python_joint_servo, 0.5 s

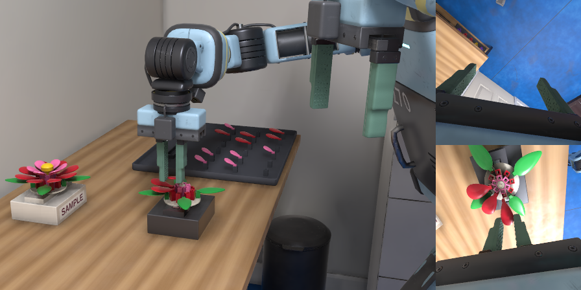R joints 103 9 -80 79 78 -94 -5, 526 2 122, 0 2 -100, -96 29 0, 20. L joints 131 76 -72 130 -64 113 -107, 321 346 331, 1 0 -100, -25 97 0, 110. Torso joints 432. Base. Camera 475 902 470, -3 -95 -31, -100 3 2
right.servo_j([1.796, 0.159, -1.403, 1.376, 1.362, -1.646, -0.090])
right.gripper.move(0.020)
left.servo_j([2.284, 1.335, -1.255, 2.260, -1.114, 1.975, -1.860])
left.gripper.move(0.110)
torso.move(0.432)
base.move(0.000, 0.000, 0.000)

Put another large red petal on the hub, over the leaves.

right.servo_j([1.787, 0.155, -1.408, 1.371, 1.353, -1.639, -0.101])
right.gripper.move(0.017)
